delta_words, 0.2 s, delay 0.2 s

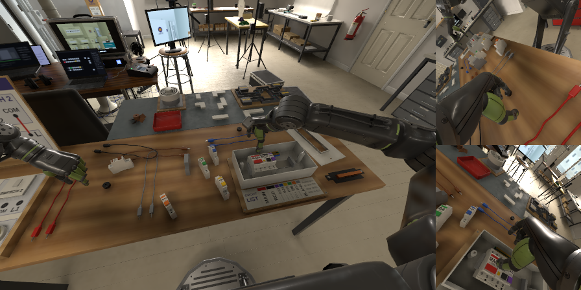R 133 413 409, -1 100 -1, -26 1 97, 44, tips 15 7 124, 15 87 126, 6 44 73, -10 40 63, -21 39 57. L -493 485 280, -1 100 0, -100 -1 9, 28, tips 15 -17 124, 15 -77 125, 6 -44 74, -10 -40 66, -21 -39 60. Camera 561, 0 73 69, 100 0 0

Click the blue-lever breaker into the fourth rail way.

R left 119 up 1 away 23 tipaway 6 ccw 5 tipright 21 open 1t500500500i500500500m500500502r500500503l500500502 L left 2 tipaway 0 open 1t500500500i500500500m500500500r500500500l500500500
